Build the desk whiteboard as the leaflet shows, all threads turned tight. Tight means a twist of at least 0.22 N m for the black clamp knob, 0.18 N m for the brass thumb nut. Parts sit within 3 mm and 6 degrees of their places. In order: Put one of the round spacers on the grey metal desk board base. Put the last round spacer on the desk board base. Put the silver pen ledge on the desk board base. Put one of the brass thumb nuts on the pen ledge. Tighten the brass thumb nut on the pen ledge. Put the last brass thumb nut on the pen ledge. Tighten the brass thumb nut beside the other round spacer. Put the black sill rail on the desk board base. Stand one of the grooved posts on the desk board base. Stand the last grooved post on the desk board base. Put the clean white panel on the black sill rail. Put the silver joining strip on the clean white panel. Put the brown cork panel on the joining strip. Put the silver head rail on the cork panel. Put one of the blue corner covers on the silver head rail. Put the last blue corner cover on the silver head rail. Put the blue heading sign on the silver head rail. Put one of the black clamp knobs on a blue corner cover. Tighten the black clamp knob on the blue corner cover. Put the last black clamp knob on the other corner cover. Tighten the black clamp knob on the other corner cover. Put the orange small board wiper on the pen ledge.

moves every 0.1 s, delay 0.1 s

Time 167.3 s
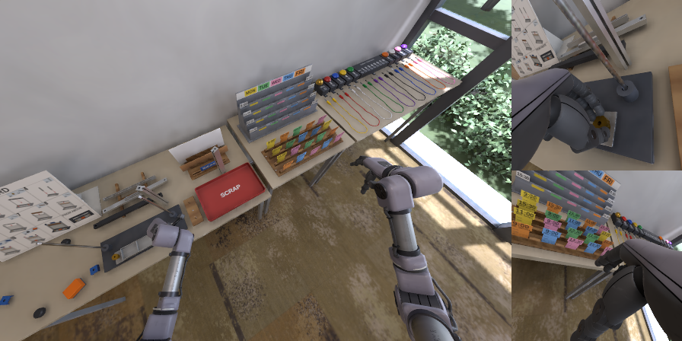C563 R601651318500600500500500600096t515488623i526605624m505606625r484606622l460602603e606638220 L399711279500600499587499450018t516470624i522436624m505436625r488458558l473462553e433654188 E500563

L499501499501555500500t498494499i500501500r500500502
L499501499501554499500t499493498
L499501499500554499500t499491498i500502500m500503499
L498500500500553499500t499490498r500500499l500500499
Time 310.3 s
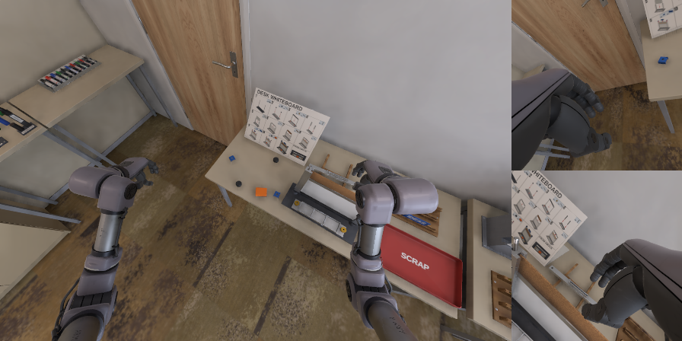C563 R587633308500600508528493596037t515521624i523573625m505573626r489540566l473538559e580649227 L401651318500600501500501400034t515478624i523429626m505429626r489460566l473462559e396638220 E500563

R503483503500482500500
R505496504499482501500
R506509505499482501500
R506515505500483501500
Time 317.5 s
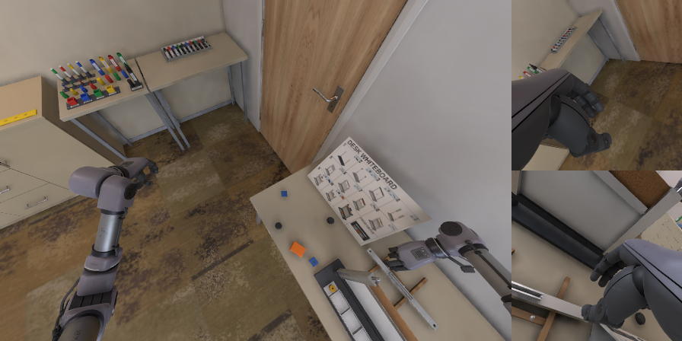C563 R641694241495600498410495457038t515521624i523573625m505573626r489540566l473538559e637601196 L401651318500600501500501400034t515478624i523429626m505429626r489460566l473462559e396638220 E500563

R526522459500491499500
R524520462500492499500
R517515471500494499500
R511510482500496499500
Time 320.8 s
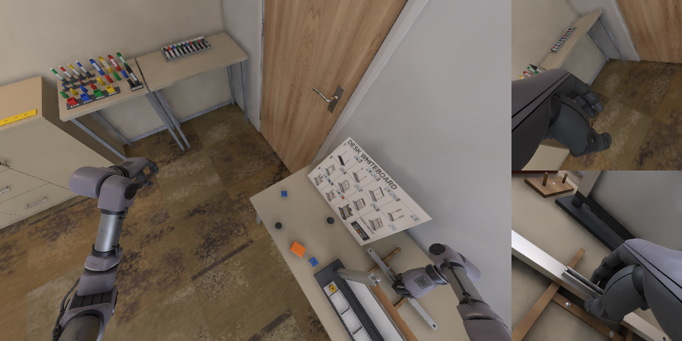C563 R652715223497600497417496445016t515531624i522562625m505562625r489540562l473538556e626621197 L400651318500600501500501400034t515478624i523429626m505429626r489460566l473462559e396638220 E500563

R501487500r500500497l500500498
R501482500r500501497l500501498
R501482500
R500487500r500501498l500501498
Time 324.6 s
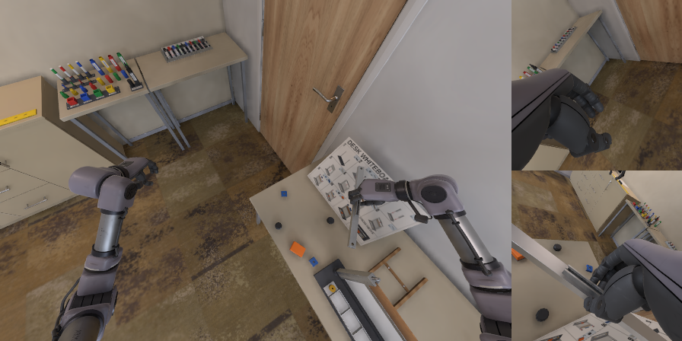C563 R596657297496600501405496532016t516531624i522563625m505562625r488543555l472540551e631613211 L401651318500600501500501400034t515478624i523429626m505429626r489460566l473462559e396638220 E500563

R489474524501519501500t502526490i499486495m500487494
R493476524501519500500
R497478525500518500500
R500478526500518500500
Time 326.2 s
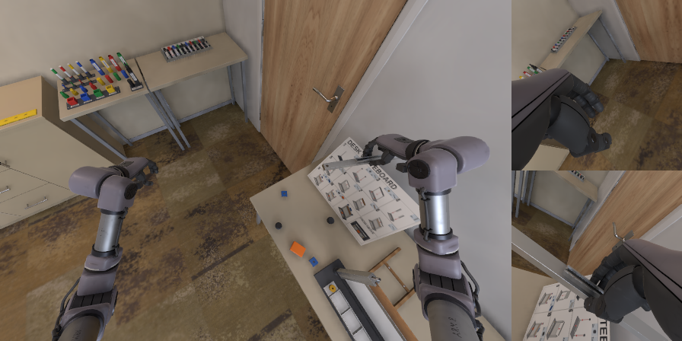C563 R600628325499600504481496598016t516531624i522562625m505562625r488543555l472540551e614627233 L401651318500600501500501400034t515478624i523429626m505429626r489460566l473462559e396638220 E500563

R505494495500515500500
R504495496500512499500t501526490
R503497498500507499500
R501498499
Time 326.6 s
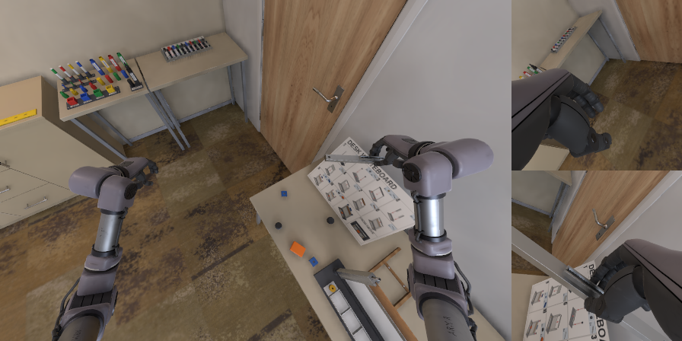C563 R603626323500600505502495600016t515531624i522562625m505562625r488543555l472540551e612629233 L400651318500600501500501400034t515478624i523429626m505429626r489460566l473462559e396638220 E500563

hold
R500500500
hold
B499503495
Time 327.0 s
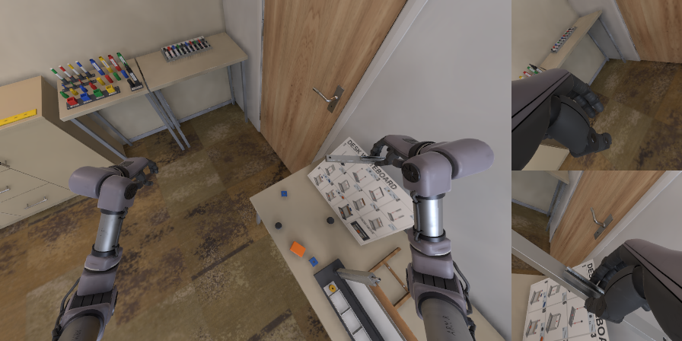C563 R603625323500600505503495600016t514531624i522562625m505562625r488543555l472540551e611629233 L400651318500600501500501400034t515478624i523429626m505429626r489460566l473462559e396638220 E500563

B499507487
B499512477
B499517468
B498521460
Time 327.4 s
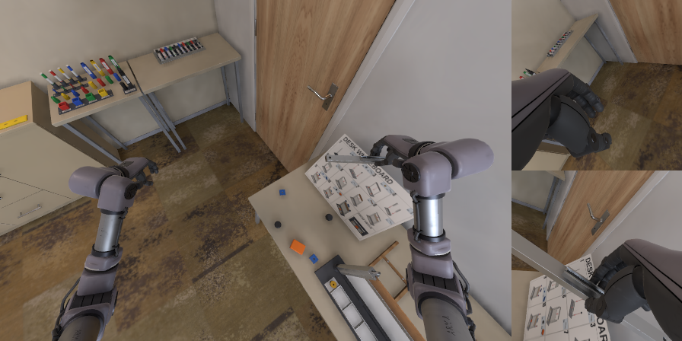C563 R603625323500600505503495600016t514531624i522562625m505562625r488543555l472540551e612629235 L401651318500600501500501400034t515478624i523429626m505429626r489460566l473462559e397638218 E500563

B498525452
B498529444
B498533437
B497536432
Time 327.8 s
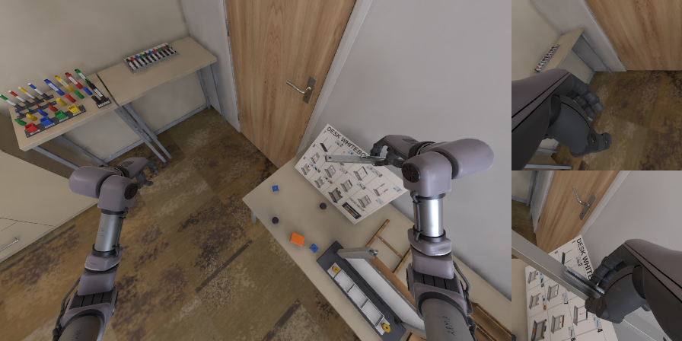C563 R603625323500600505503495600016t514531624i522562625m505562625r488543555l472540551e612629236 L401651318500600501500501400034t515478624i523429626m505429626r489460566l473462559e398638217 E500563

B497538428
B498540424
B499540423
B498541422
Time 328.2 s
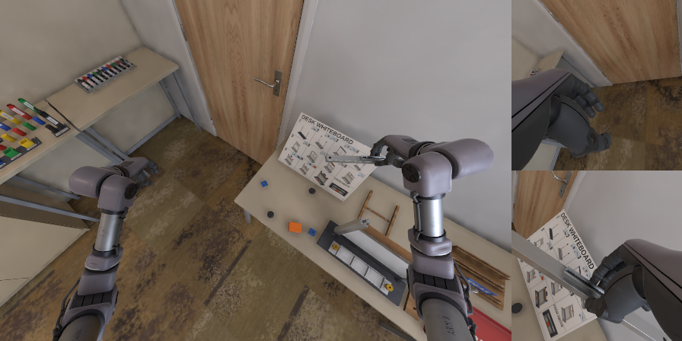C563 R603626323500600505503495600016t514531624i522562625m505562625r488543555l472540551e613629237 L400651317499600500500500400034t515478624i523429626m505429626r489460566l473462559e398638217 E500563

Rt504526490 B498541421
B498541421
B498541422
B498539427
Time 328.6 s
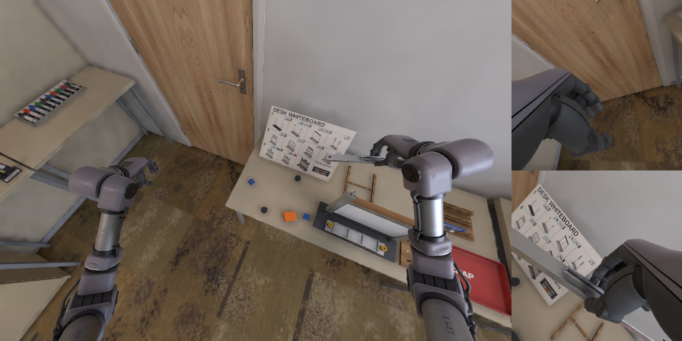C563 R603625323500600505503495600016t515531624i522562625m505562625r488543555l472540551e613629237 L401651318500600500500500400034t515478624i523429626m505429626r489460566l473462559e398638217 E500563

B498536432
B498533435
B498531440
B498527449
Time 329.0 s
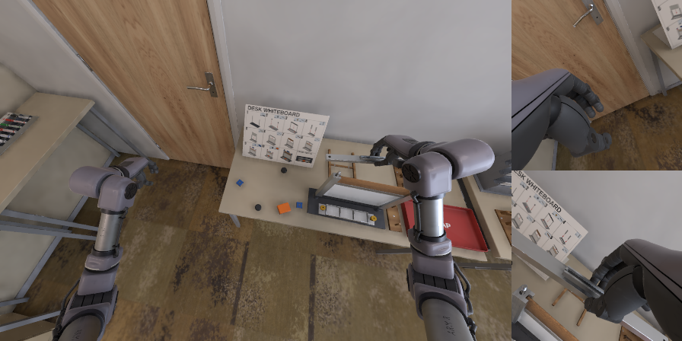C563 R603626323500600505503495600016t515531624i522562625m505562625r488543555l472540551e612629236 L400651318499600500500500400034t515478624i523429626m505429626r489460566l473462559e398638218 E500563

B498523455
B498518465
B499514474
B499509482
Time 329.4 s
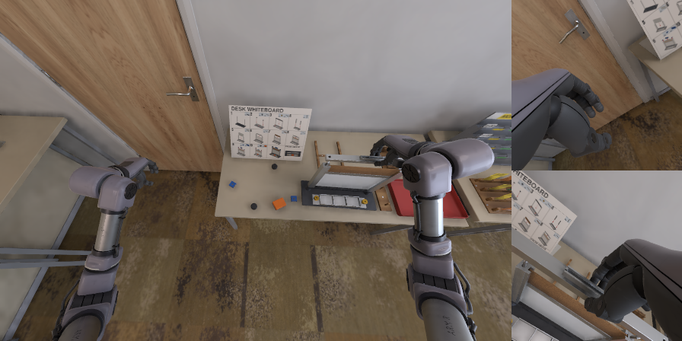C563 R603625323500600505503495600016t515531624i522562625m505562625r488543555l472540551e611629233 L401651318500600500500500400034t515478624i523429626m505429626r489460566l473462559e396638220 E500563

B500504492
hold
hold
hold
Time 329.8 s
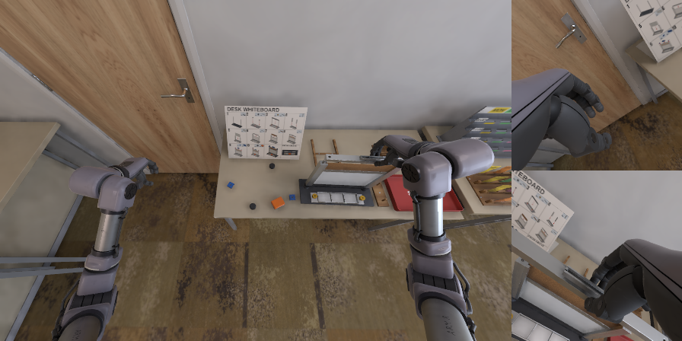C563 R603625323500600505503495600016t515531624i522562625m505562625r488543555l472540551e611629233 L401651318500600501500501400034t515478624i523429626m505429626r489460566l473462559e396638220 E500563

hold
R504505505
R508512512
R511520521501500500500
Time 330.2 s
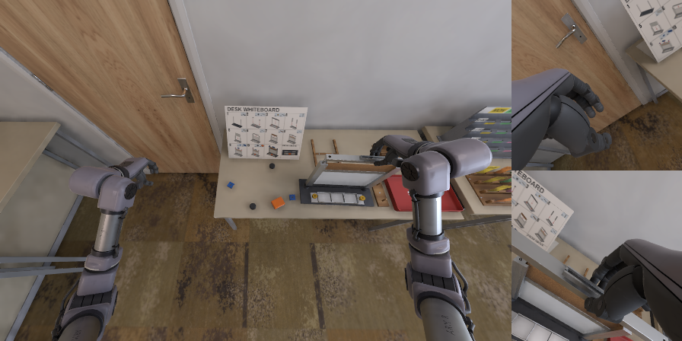C563 R604627325500600505503495600016t515531624i522562625m505562625r488543555l472540551e611629233 L401651318500600501500501400034t515478624i523429626m505429626r489460566l473462559e396638220 E500563

R512524525
R508523519501500500500
R504518510
R502509503
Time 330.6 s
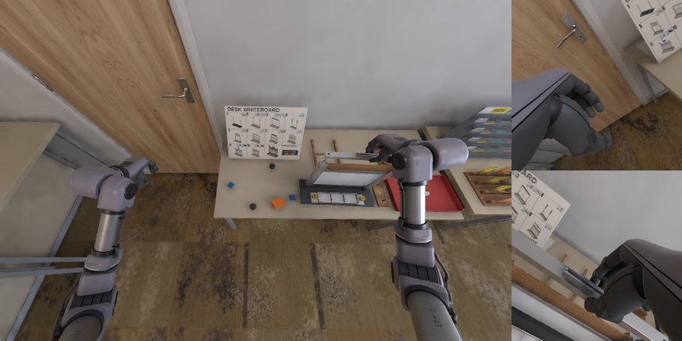C563 R608637333500600505503495600016t515531624i522562625m505562625r488543555l472540551e605632237 L400651318500600501500501400034t515478624i523429626m505429626r489460566l473462559e396638220 E500563

R501503501501500500500
R500500500
hold
hold
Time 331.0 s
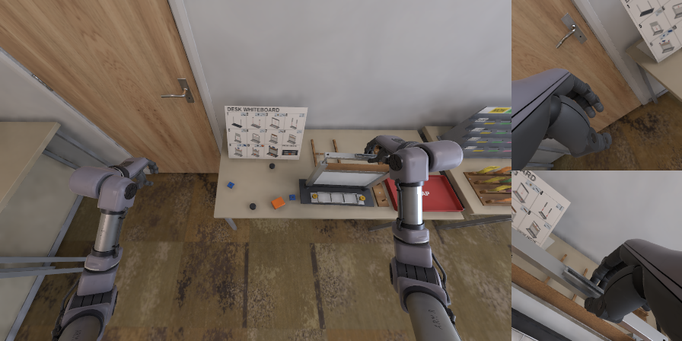C563 R608639334500600506503494600016t515531624i522562625m505562625r488543555l472540551e604633236 L401651318500600501500501400034t515478624i523429626m505429626r489460566l473462559e396638220 E500563

R500499500499500500500
R501499500498499500500
R501499500498498500500
R501499500498499500500
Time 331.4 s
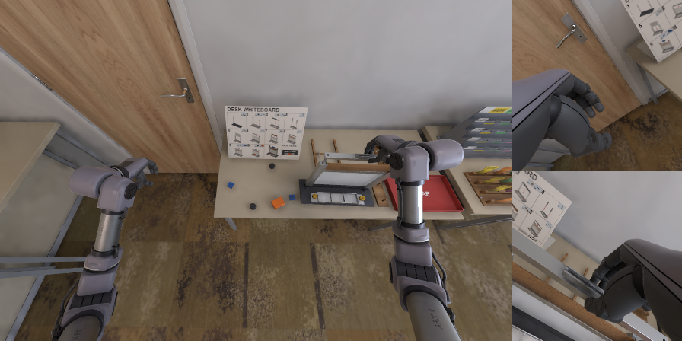C563 R608639333500600504501496600016t515531624i522562625m505562625r488543555l472540551e604633237 L400651318500600501500501400034t515478624i523429626m505429626r489460566l473462559e396638220 E500563

R500499500498499500500
hold
R500500500
Rt502526490
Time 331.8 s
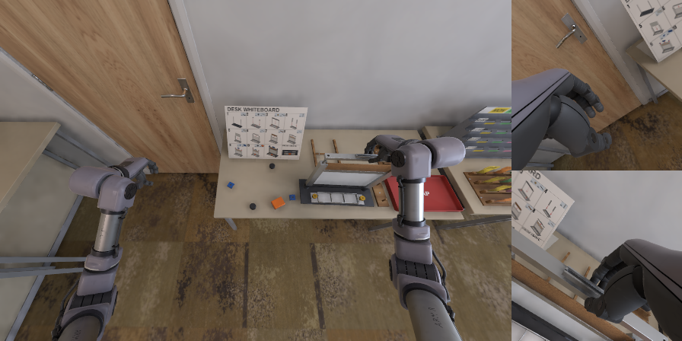C563 R608639333500600502500498600016t515531624i522562625m505562625r488543555l472540551e604632238 L401651318500600501500501400034t515478624i523429626m505429626r489460566l473462559e396638220 E500563

hold
hold
hold
R500502501500501500500
R500505501500502500500
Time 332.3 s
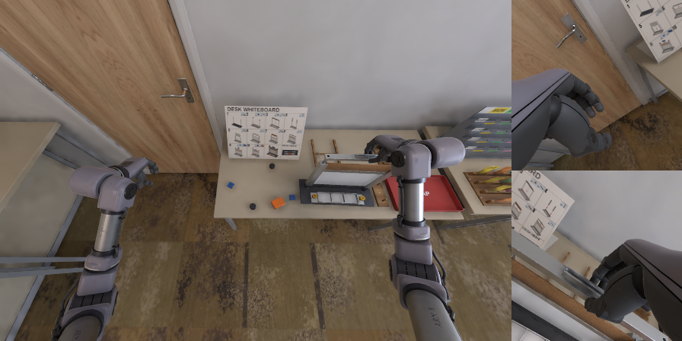C563 R608639333500600502500498600016t515531624i522562625m505562625r488543555l472540551e604632238 L401651318500600501500501400034t515478624i523429626m505429626r489460566l473462559e396638220 E500563

hold
hold
hold
hold
